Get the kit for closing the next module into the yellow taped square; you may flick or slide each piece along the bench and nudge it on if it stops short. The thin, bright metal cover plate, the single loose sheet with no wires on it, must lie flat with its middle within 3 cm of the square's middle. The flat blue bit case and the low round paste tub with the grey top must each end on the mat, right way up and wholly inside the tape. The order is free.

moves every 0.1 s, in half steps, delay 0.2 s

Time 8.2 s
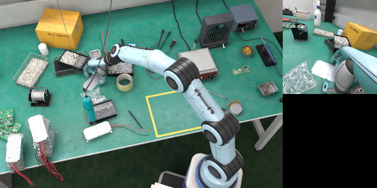C559 R443858488480593470417500556041t519515641i518596642m507552589r488548578l474547571e545752421

Rt499506492i501496492
Rt499505494i499501501
Rt499504496
R501506498t498504501i500495500m500500499r500500499
R501508496t498508501i501490497m500500496r500500497l501500497
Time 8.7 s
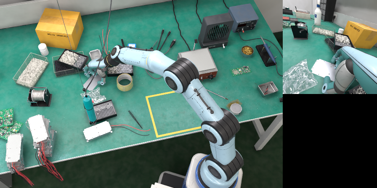C559 R443860488480593471417500556033t520521630i518591634m507552589r488548578l474547571e545753422

R502506492t499512500i502486495r500500496
R503502490t500513499i502487496m500500496l501501497
R503500490t500513498i502486495m500500496r500500497l501501497
R502496492m500500496r500500497l501501497
R502490494t501513497m500500496r500500497l500500497
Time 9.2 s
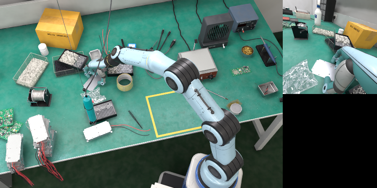C559 R443860487480593471417500556033t519521633i518591633m507552583r488548574l475548567e545753421

R501482498i502487496m500500496r500501497l500500497
R500474500m500500496r500501497
R500472500m500500497r500501497l500501497
R500478500m500501497r499501497
hold
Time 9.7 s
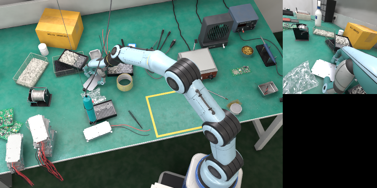C559 R443857486480593471417500556033t519521633i519591633m507552577r489548569l475548563e546751420

Rm500501498r499502498l500501499
hold
hold
R505488495501492502500
R509476488501480504500
R517468482502468507500
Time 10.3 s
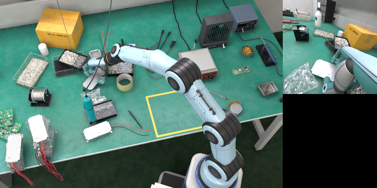C559 R443855486480593470417500556033t519521633i519591633m507553575r488550567l474550561e547750419

R521470477502460507500
R526474472502458507500
R529476468500456506500
R536476466500456506500
R545474462500456506500
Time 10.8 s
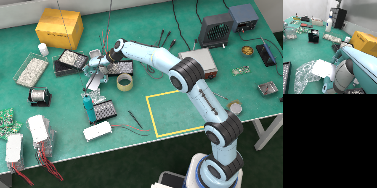C559 R448849481484593468405495531033t519521633i519591633m507553575r488550567l474550561e550750420

R561470456498458506500
R578468448499464504500
R595468445
R608468442499494498500
R618472444498510493500
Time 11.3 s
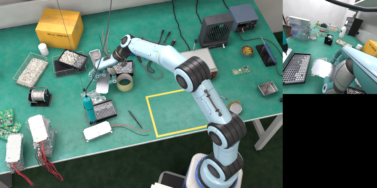C559 R462843471490593465401491504033t519521633i519591633m507553575r488550567l474550561e557746417

R625478448498522491500
R629486451499528489500
R630494454499534489500
R630502456498534491500t502514496r500501500
R632510456498532491500
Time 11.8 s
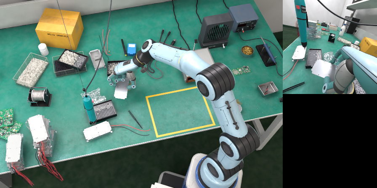C559 R488839461489593466402495519033t519521633i519591633m507553575r488550567l474550561e575734399

R631518458498530493500
R631524460500528494500
R631530460499526496500
R631534460499526496500
R628536461499526498500
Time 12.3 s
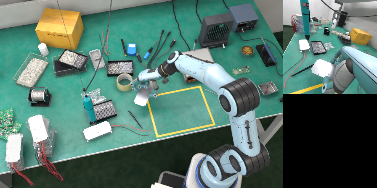C559 R515842452484593468408498540033t521521633i519591633m507553575r488551567l474550561e590730380

R628538461499528498500
R628540463499528498500
R624542462499528496500
R608544468499526496500
R588546474499522496500
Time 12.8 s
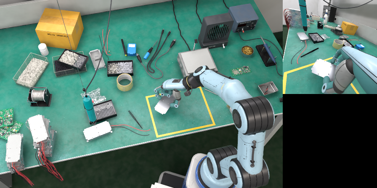C559 R541850445478593471418499558033t521521633i519591633m507553575r488551567l474550561e596731364

R560544483499516498500
R538538489499510498500
R518530494
R509522496501502498500
hold
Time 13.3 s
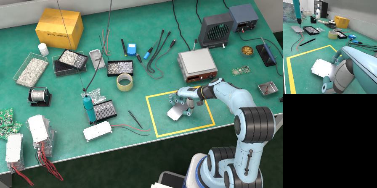C559 R554859441475593473425500567033t521521633i519591633m507553575r488551567l474550561e596733360

R502506499
Rt499514496i502488497
hold
hold
Rt500507499i501493499
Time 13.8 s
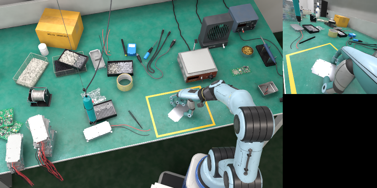C559 R555860441476593473426500567033t520521633i519591633m507553575r488551567l474550561e596733361

R500498500t501500500i500499500
R500494500t501499502i500500501
R500490500t499499502i499501502
R500482500t499498503i499502503
R500476500t498497505i499504506m500499506r500499502l501498503
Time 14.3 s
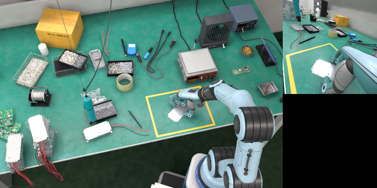C559 R555860441476593473426500567034t521520634i519591634m507553575r488551567l474550561e596733360

R500466500t499497504m500498509r500497507l501497504
R500460500t499498503m500498509r500498505l501498507
R500468500t499499501m500500507
Rm500501505r500500502l500500504
Rr500500502
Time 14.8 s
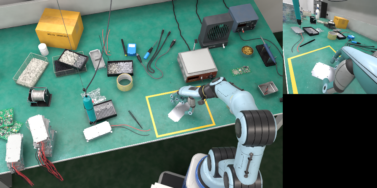C559 R555853441476593473426500567039t519516639i518595640m507551585r488549573l475547567e596731356

Rr500500502l500500502
Rm500500501r500500502l501500502
Rr500500502
Rt500499500i500501501r500500502
Rt501494505i500508506
Rt501484508i500518508
Rt496477507i501524506r500499501
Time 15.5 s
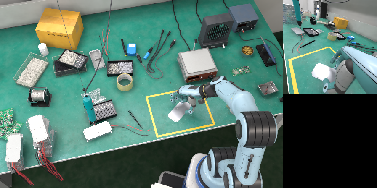C559 R555853441476593473426500567043t518514640i517598642m507552588r488549577l475547571e596731355

Rt499479503i501519501r500499502
Rt502488500
Rt502494499
Ri500501500
hold
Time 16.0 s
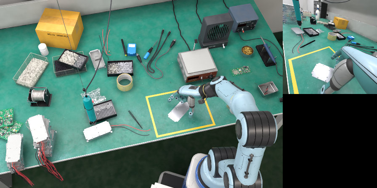C559 R555853441476593473426500567081t519489647i518624647m507552588r488548579l475547571e596731355

R497496503t499507501i499491502
R493488513500504500500t500510502i500490502
R484478529498508501500t500509501i500492501
R471472554497514503500t500506500i500495500
R458472580495518505500t500504500i500496500
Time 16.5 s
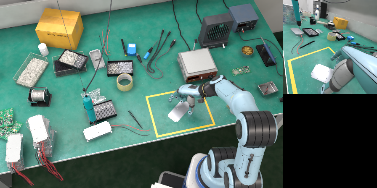C559 R553851443475593473427500568069t518496648i518615649m507552588r488548579l475547571e597731356

R447476598494522507500t500501500i500499500
R440480608494526507500t500510501i500491501m500500499r500500499l500500499
R437484612496528509500t500502500i500499500m500500501r500501500l500499500
R437484612496528509500t500505500i500496500m500500499
R439486612496528509500t500512500i501489500m500500497r500501497l500500498
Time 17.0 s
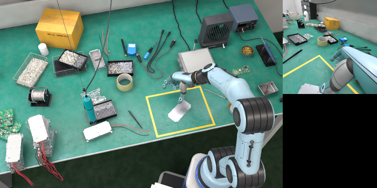C559 R542846463468591474438501579057t518504649i518607650m507552588r488548578l475547570e595730370

R439486614497528510500t500498500i500501500m500500501r500499500l500501500
R439486614497530512500m500500501r500499501
R437486614499530512500m500500502
R437486614499528512500i500503499l501500501
R437486614499528510500
